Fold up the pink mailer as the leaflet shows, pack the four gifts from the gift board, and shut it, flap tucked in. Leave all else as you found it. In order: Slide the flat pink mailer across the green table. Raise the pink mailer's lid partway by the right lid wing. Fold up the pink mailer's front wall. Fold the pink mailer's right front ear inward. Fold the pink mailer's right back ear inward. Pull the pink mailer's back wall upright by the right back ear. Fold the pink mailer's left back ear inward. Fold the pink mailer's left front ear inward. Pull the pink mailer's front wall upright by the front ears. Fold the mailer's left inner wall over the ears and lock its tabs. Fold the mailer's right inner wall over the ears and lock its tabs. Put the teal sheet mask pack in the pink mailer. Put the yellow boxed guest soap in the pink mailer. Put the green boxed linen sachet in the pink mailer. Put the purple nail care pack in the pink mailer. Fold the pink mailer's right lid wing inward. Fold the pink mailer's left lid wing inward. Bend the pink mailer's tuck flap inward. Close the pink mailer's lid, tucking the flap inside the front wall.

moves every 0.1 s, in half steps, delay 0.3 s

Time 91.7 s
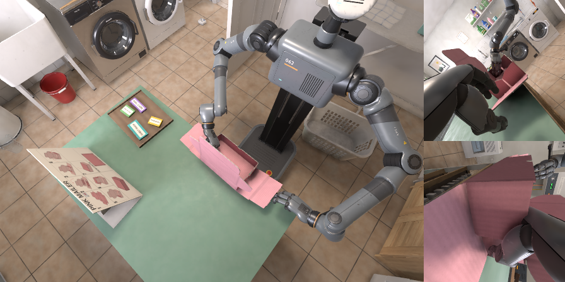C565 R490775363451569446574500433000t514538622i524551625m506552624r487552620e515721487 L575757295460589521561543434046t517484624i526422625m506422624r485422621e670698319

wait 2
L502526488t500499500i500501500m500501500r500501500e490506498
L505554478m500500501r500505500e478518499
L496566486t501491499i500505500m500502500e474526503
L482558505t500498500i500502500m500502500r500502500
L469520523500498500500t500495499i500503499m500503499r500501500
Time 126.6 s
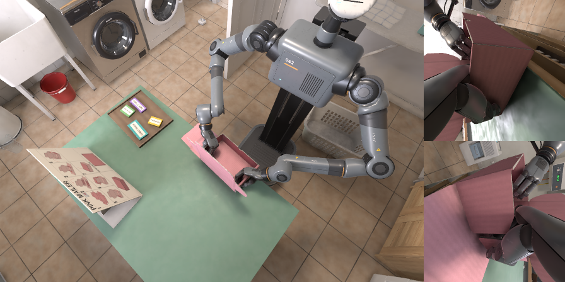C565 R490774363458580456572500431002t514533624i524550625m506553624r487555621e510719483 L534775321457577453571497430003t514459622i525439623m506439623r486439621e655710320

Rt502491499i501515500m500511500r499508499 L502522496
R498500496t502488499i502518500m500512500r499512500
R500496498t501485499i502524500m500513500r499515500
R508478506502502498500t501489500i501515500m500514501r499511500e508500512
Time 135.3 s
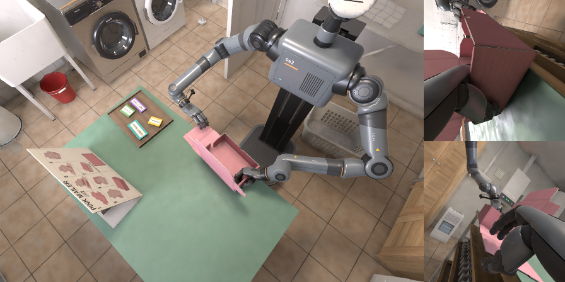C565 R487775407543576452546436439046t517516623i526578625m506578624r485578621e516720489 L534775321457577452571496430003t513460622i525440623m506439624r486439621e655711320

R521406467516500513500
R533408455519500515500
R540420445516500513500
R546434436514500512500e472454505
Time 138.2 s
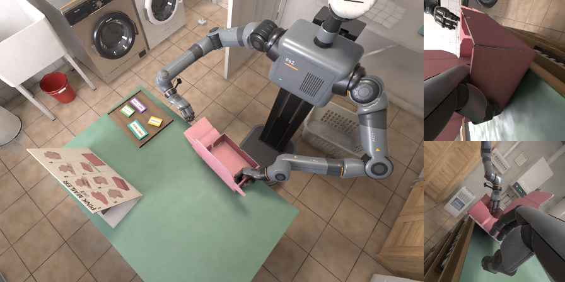C565 R465763409520589458564456437038t517519623i526574624m506574624r485574621e506711489 L534775321457577452571496430003t513460622i525440623m506439624r486439621e655711320

R533454455t500498500i500501500m500500501
R533446455
R534448453
R538454451m500501500
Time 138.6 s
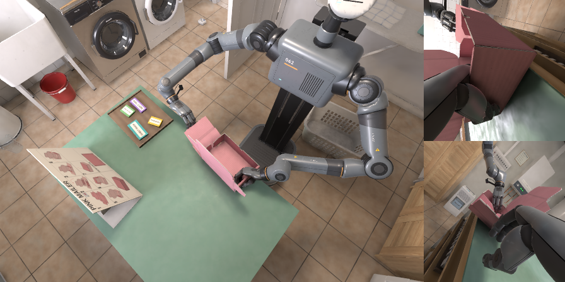C565 R470765402520589459564456437033t517523623i526572625m506572624r485573621e506711489 L534775321457577452571496430003t513460622i525440623m506439624r486439621e655711320

R538464447
R538474447e492496494
R538484449
R536492451m500501499
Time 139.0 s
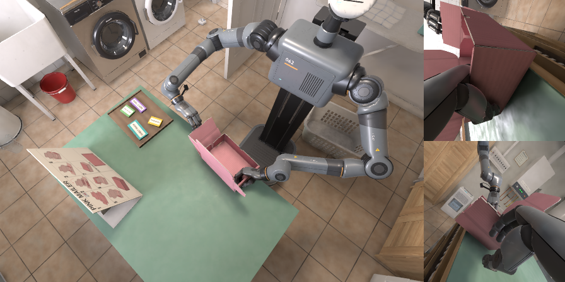C565 R480753391520589459564457437036t517520623i526573625m506573625r485573621e506709490 L534775321457577452571496430003t513460622i525440623m506439624r486439621e655711320

R534494453500500500500
R531494457502500502500m500502500
R529498461
R527502461
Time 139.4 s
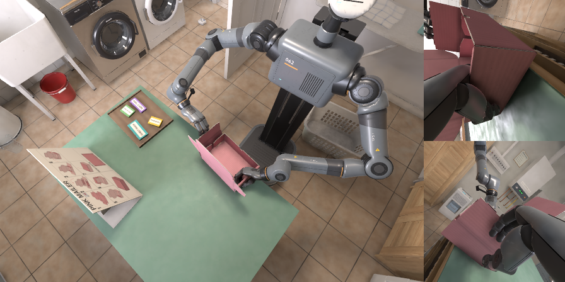C565 R488750382520589459564457437036t517520623i526573625m506573624r485573621e505710488 L534775321457577452571496430003t513460622i525440623m506439624r486439621e655711320

R525510463
R523518467
R521526469500500500500e495508484
R517534473
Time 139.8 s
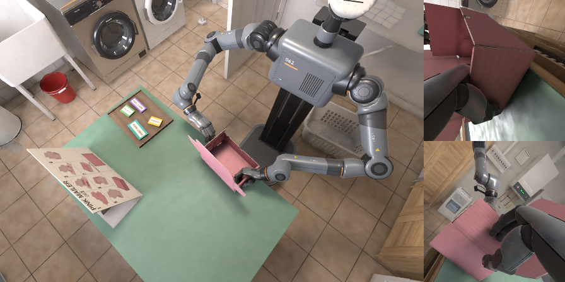C565 R495750374519590460565458436036t517520623i526573625m506573624r485573621e504711485 L534775321457577452571496430004t513460622i525440623m506439624r486439621e655711320

R511542480i500505501m500499500
R508548486
R502550492i500505501
R498548496502500504500
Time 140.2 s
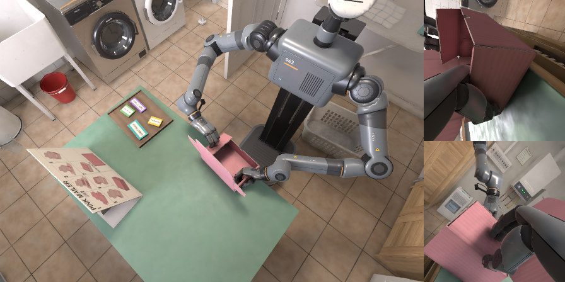C565 R499755369519589460565458437035t517520623i526570624m506574625r485573621e504714482 L534775321457577452571496430003t513460622i525440623m506439624r486439621e655711320

R492540498505502516500
R488532498507506528500t500501500
R486526496509508534500i500499500
R486522494509508536500i500497500m500499500
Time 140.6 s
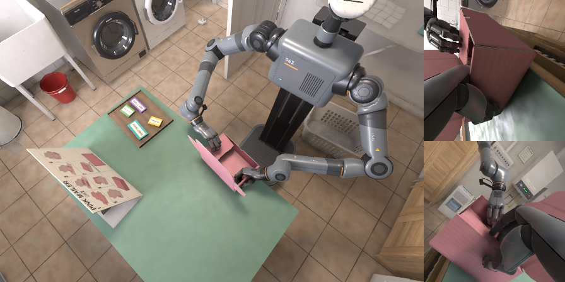C565 R499765368515591460566461436038t517520623i526576625m506574625r485573621e505716481 L534775321457577452571496430003t513460622i525440623m506439624r486439621e655711320

R486524492507510538500i500496500
R486528492505510538500
R490528490503510538500i500495499m500498500
R492526488503510534500
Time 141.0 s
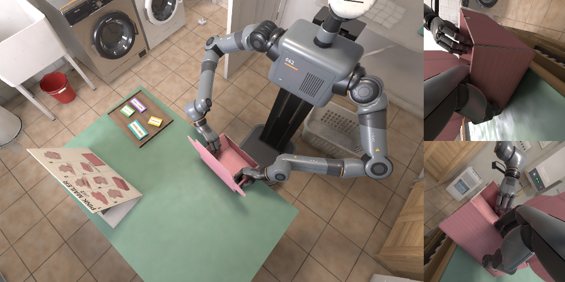C565 R497769368492593465569480431038t517521623i526577625m506574625r485573621e504713483 L534775321457577452571496430003t513459622i525440623m506439624r486439621e654711320

R494516492503506522500i500496499
hold
Ri500496500
Ri500495500
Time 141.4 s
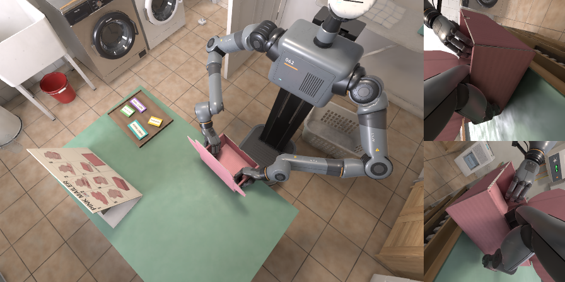C565 R495774366466588468567499426036t517521623i526574625m506573625r485573621e507717483 L534775321457577452571496430004t513459622i525440623m506439624r486439621e654711320

Rt500502500i500499500r500497500
R488506498t500504500i500499500r500495500 L506524496
R482506499t500504500i500500499 L506520496
R480504499502498500500t500504500i500499500m500499500r500495500 L504516496
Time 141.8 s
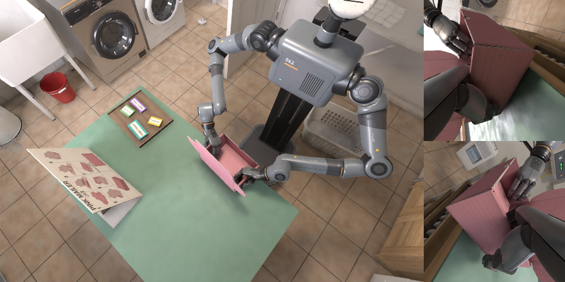C565 R495774367465588468567499426036t517521623i526575625m506573625r485573621e508717483 L534775321457577452571496430004t513459622i525440623m506439624r486439621e654711320

R482502501t500504500i500499500m500499500r500499500 L504512496500498494500
R484502501500500502500i500500501m500499500r500499500
R488502502t500503500i500499500
R492500502500500502500t500503500
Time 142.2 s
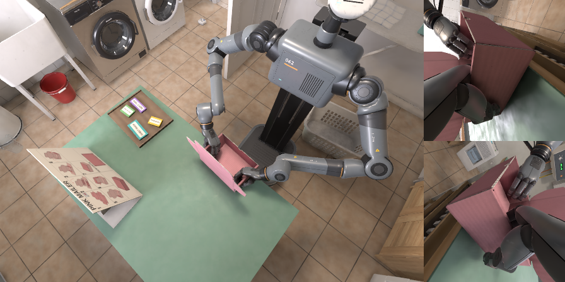C565 R493774366466588468568500427033t517526623i526577625m506574625r485570622e506716483 L534775321458577452571495430004t514459622i525439623m506439624r486439621e654711320

R492500500500500502500i500499499m500498499r500498499
R494498500498502502500t500502500
R494498500498502502500t500503500
R496498502i500500501m500499500r500498499
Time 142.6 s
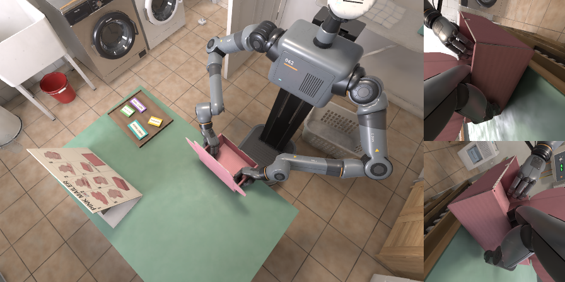C565 R492773366465588467568500427031t517529623i526578625m506576625r485572622e506716483 L534775321458577452571495430004t514459622i525439623m506439624r486439621e654711320

R496498502498500502500i500500501r500499500
Rt500502500
Rt500502500i500499499r500499500
Rt500502500 Lt506474488i499514495r500505498
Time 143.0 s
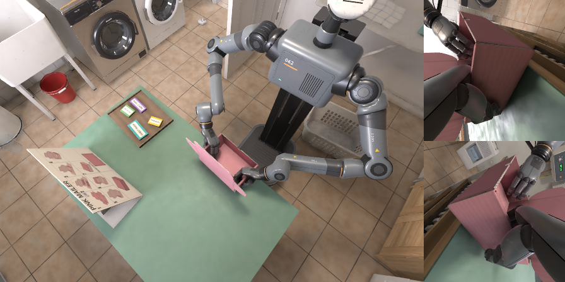C565 R492773366463587466568500427029t517532623i526579625m506576625r485572621e507716484 L534775321458577452571495430004t514459622i525439623m506439624r486439621e654710320

Rt500502500
Rt500502500
Rt500491500i499492500m500495499r500499499
R496500500494500506500t500486500r500501499
R498502502488500514500i499491500
R498504504487502516500m500496499r500501500
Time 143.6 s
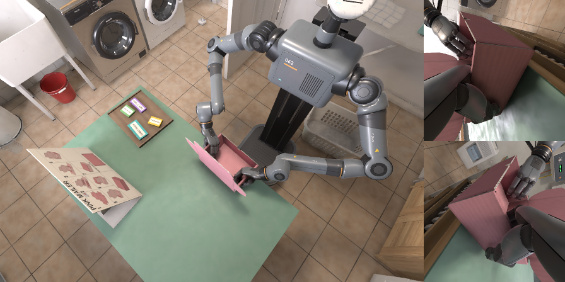C565 R492773366463586466568500427026t517535623i526579624m506576625r485573622e507716484 L534775321459577452571495430004t514459622i525439623m506439624r486439621e654710320

R498506504487502516500i499492499m500496499
R496510502490500512500i499491499m500496499
R494512502
R492516502i499491499 L506514496
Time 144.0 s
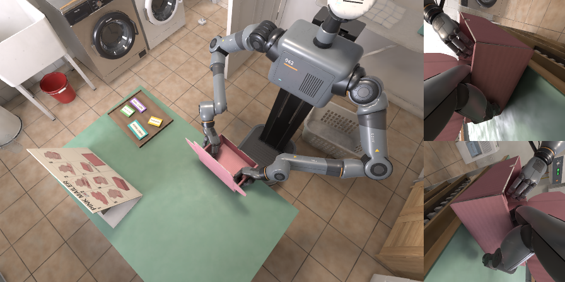C565 R493773366456580459568499426037t517521623i526576625m506574625r485573621e513719488 L534775321458577452571495430004t514459622i525438624m506438624r486439621e654710320

R492520502
R492522504i499491499
R490522504 Lt505474487m500509496r500504499
R490522506
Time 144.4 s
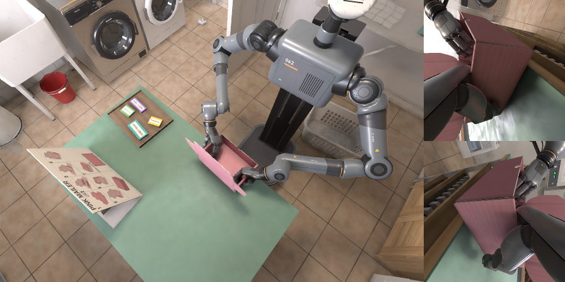C565 R493774366453576455568499427036t517521623i526574625m506572624r485573621e514720488 L534775321458577452571495430004t514458622i525438624m506438624r486439621e654711320

R490526506m500499500
Ri499491498
hold
Ri499491498
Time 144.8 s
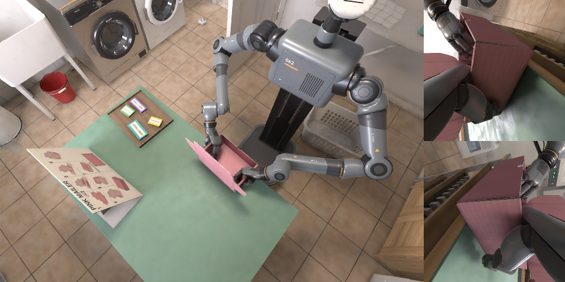C565 R493775365453576455568498427035t517521623i526574625m506572624r485573621e514720488 L534775321458577452571495430004t513458622i525438624m506438624r486438621e654711320

hold
Rt500501500i500495499m500500501r500498500
Rt500504500i500499500r500495500
Ri500500501
Rt500504500i500500501m500500499r500495500 Lt505475488i499515494r500505498
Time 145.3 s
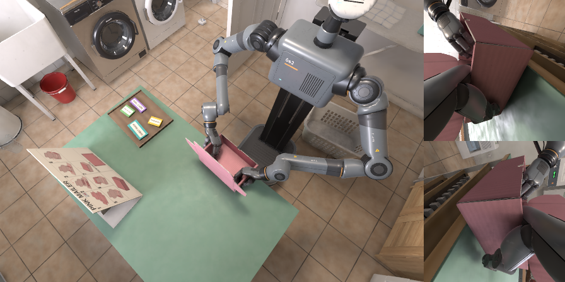C565 R493775365454577455568498427035t517521623i526574624m506573625r485572621e514720487 L534775321458577452571495430004t513458622i525438624m506438624r486438621e654711320

R490522506t500504500r500495500
Rr500501500
Rt499503500r500501500
Rt499503500m500500501
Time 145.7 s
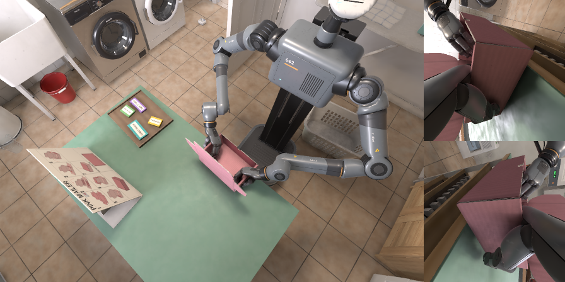C565 R493775366453577456568499426032t517526623i526575625m506574625r485569621e514720488 L534775321458577452571495430004t513458622i525438624m506438624r486438621e654711320

Rm500500501
Rt500503500m500499500
Rt500503500m500500499
hold
Rt500503500
Rt500503500
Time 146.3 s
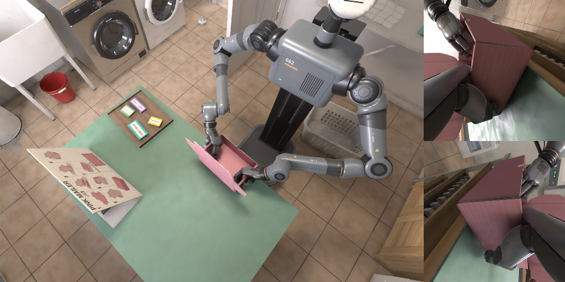C565 R493775366453577456568499426028t517531623i526575625m506574625r485570621e514720488 L534775321458577452571495430004t513458622i525438624m506438624r486438621e654711320

Rt500499500i500498500
Rt501509497i499492499m500497500r500498499
Rt502520492i499486497m500494498r500496499
Rt504528488i498481496m500491498r500495499
R490522506i498481495r500496499
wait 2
R490520506
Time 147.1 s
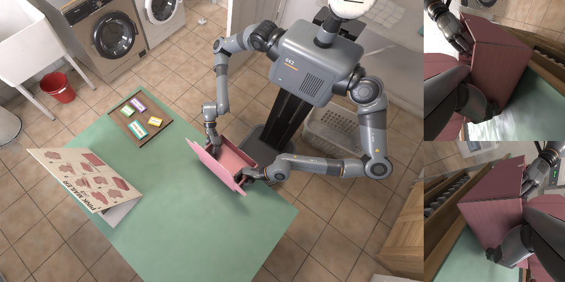C565 R493775366453577456567499426023t516535623i526575625m506572624r485569621e514720488 L534775321458577452571495430004t513458622i525438624m506438624r486438621e654711320

hold
R490516506504500500500
R490512506506500496500
R490508504508498496500
R490504504510498496500
R492500504508500494500
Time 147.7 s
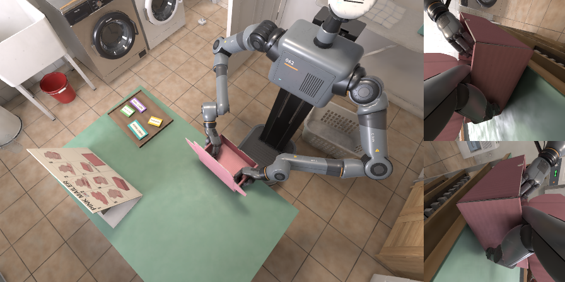C565 R493775366455578457567499426022t516535623i526574624m506572624r485569621e513720487 L534775321458577452571495430004t513458622i525438623m506438624r486438621e654711320

R494496502508500492500
R494492500508500492500i499483496m500493498
R496490500508500494500
hold
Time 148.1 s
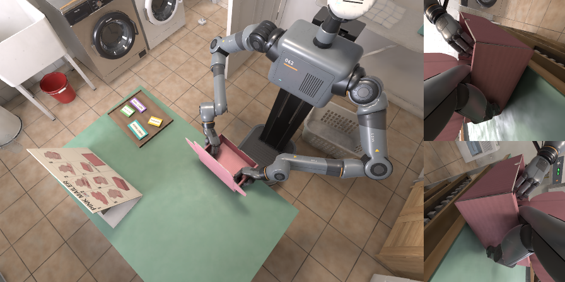C565 R492774366459583462568500426015t517539622i526571624m506570623r485568620e510718486 L534775321459577452571495430004t513458622i525438623m506438624r486439621e654711320

R496498498502500498500t502522490r500496499
Li499516494r500503499
R498500500
hold
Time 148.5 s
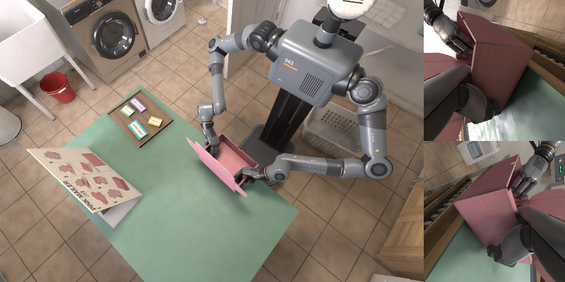C565 R492774366460584464568501426012t517540621i525568624m506568623r486568620e508716485 L534775321459577452571495430004t513458622i525438623m506438624r486439621e654710320

R498500500500500498500t502520492i499488497m500495500
R500500498508500494500t501509497i500494499m500498500r500498500 L504516498
R504498496516502487500t500499500i500501500m500501500r500501500e483500479 L504522498
R506500494521502483500 L504524496
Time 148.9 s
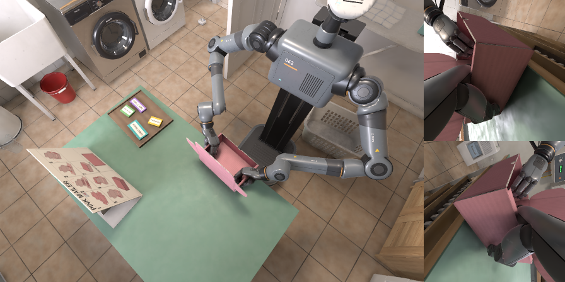C565 R492774367461585465567501426011t517541622i525568624m506568623r486568620e508716485 L534775321459577452571495430004t513458622i525438623m506438624r486439621e654711320

R508502492523502481500t500499500i500502500m500502500r500502500
R508500492523502481500t500500499i500503500m500503500r500503500 Lt508473487i499513495m500508497r500504499
R508500492523502481500t501499499i500505500m500504500r500504500
R506504492522502485500t501487500i501507500m500507501r499506500
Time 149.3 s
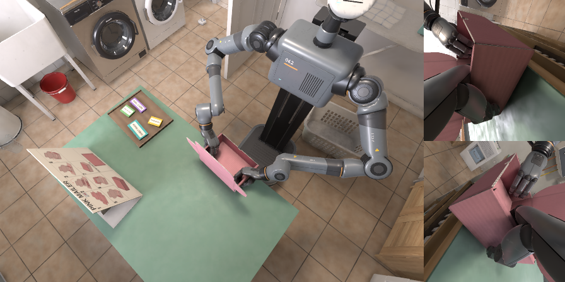C565 R493774367470593479567505426017t516536623i526569624m506569623r485569620e504716479 L534775321458577452571495430004t513459622i525439623m506439624r486439621e654711320

R504508492522502489500t502484500i500504500m500505501r500504501
R500510492520502491500t501484500m500502501r500501501
R498512492520502491500t500493501i500498501m500499501
R498510494514500494500t500499501m500498501
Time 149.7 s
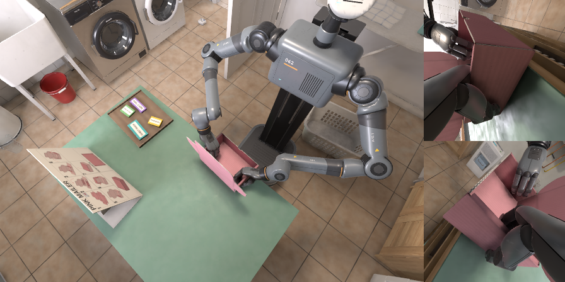C565 R495775366479598495566510426037t517522623i526575624m506576624r485575621e499716472 L534775321458577452571495430004t513459622i525439623m506439624r486439621e654711320

Rt500502501
Rm500499500r500501500
Ri500501500
Rt500501500i500499500m500498500r500499500
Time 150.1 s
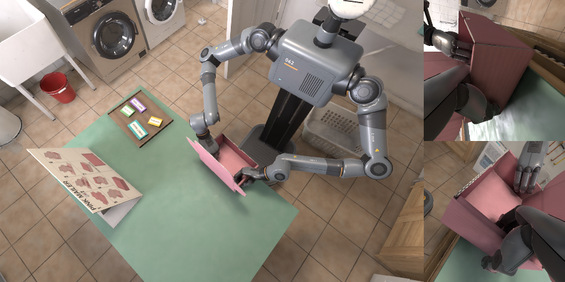C565 R495775366483599502566513426039t517518624i526573625m506574625r485574621e498716466 L534775321458577452571495430004t513459622i525439623m506439624r486439621e654711320

Rt500505500i500495500m500495500r500495500 L506526496
Rm500495500 L506528496
R496510502t500505500m500495500r500495500 L506530496
R494510502t500505500i499494500m500495500r500495500
Rt499505500m500495500r500495500
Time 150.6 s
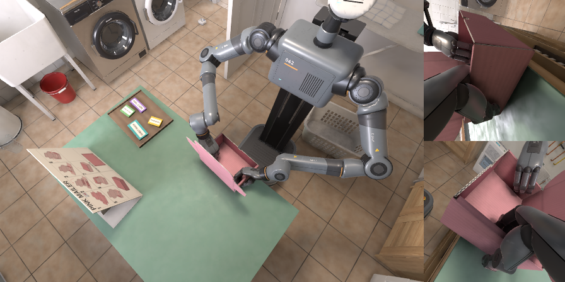C565 R495775366483599502566513426032t517522624i526571625m506570625r485570621e498716466 L534775321458577451571495430004t513459622i525439623m506439624r486439621e654711320

R492510502t499505500i499494500m500494500r500495500
Rt499500500i499493500m500494500r500495500
Rt500499500m500494500r500495500
R492508502498500498500i499493500m500494500r500495500
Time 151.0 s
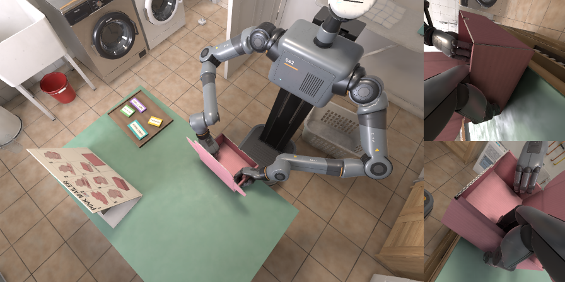C565 R495775366483599502566513426022t517527624i525567625m506564625r486565621e498716466 L534775321458577451571495430003t513459622i525439623m506439624r486439621e654711320

R492508504492500492500i499493500m500497500r500495500
R490506504488498488500i499493499m500500499r500495500
R490506506488498486500t500504499i500497499m500497499r500499500
R488506506486498486500t501516495i499491496m500494497r500496499
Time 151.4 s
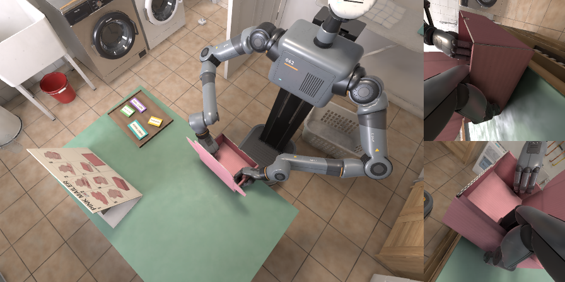C565 R495776366486599499567509426017t517526624i525560626m506559626r486559621e498716468 L534775321458577452571495430003t513459622i525439623m506439624r486439621e654711320

R488504506486498488500t503527491i499485493m500490496r500494498
R488504504486498488500t504529489i498481492m500489495r501493497
R494502502486498486500
R492502500488500486500m500491496r500495498
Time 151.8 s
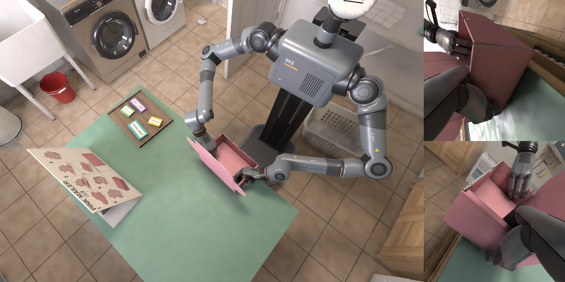C565 R494776367496599489568495427005t517534622i524555624m506556624r487557621e500716471 L534775321458577452571495430003t513459622i525439623m506439624r486439621e654711320

R492502500488500486500i499484493
R494502500492500496500
R496500500500502510500m500490495
R498500498507504520500
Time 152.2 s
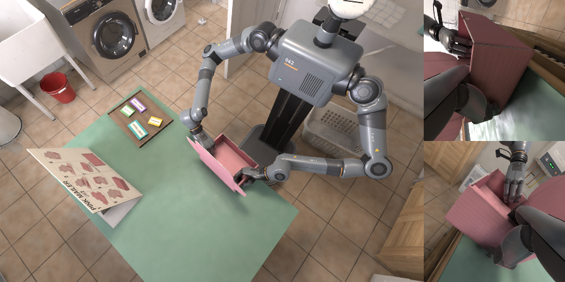C565 R494776367506598479568480429004t517536622i524556624m506556624r487557621e502718473 L534775321458577452571495430003t513459622i525439623m506439624r486439621e654711320

R496498498509504522500
R494498500507502516500t503522491r501493497
R494500500
hold
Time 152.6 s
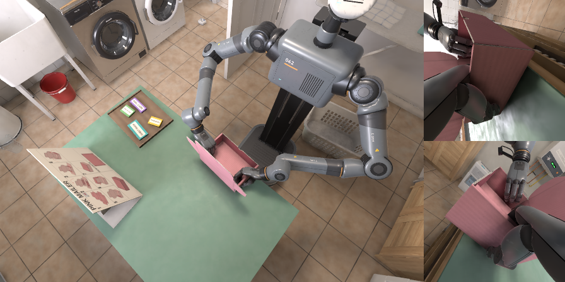C565 R494775367495598482569490428003t517536622i524556624m506557624r486558622e501716474 L534775321458577452571495430003t513459622i525439623m506439624r486439621e654711320

hold
R492502500496502510500t503520492i499486494 L506526496t507475488i499512496
R492500500491504518500t502516494i499488495m500491496 L506522496t506478491i499510497m500507498
R492498500487504522500t502514495i499489496 L506518496t506481492i499509497m500506498r500503499
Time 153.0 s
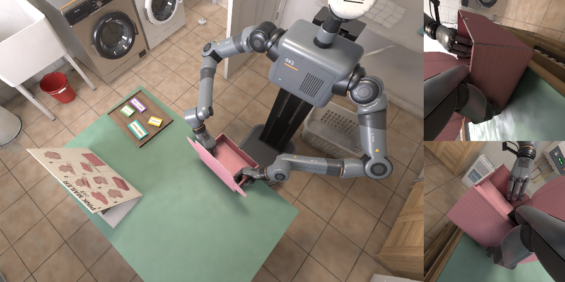C565 R494775367493598483569492428003t517536622i524556624m506557624r487557622e501716474 L534775321458577452571495430004t513459622i525439623m506439624r486439621e654711320

R490498500487502522500t502512496i499490496m500492496r500494497 L506514496t506483493i499508498m500505499
R490498500487502522500t502512497i499491497 Lt505484494i499508498
R492498500487504522500t502511497i499492497 Lt504485494i499507498
R492496502487504522500r500495498 L506514496t504486495r500502499
